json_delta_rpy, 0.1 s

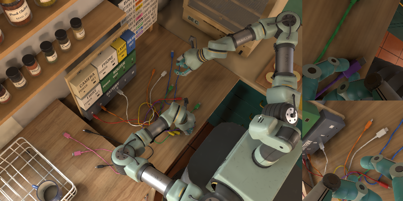R 520 -238 190, 58 28 -76, -69 -33 -64, 32, tips 0 28 103, 19 11 146, -19 11 147. L 316 -115 17, -22 -37 -90, -46 -78 43, 23, tips 0 -29 102, 12 -8 146, -15 -6 147. Base. Camera 148 435 1333, 27 -36 -89, -77 -64 2

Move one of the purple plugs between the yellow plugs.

{"left": {"grip": 0.18, "index": {"index_x": 13.4, "index_y": -5.1, "index_z": 1.5}, "middle": {"middle_x": -15.3, "middle_y": -3.8, "middle_z": 2.0}}}
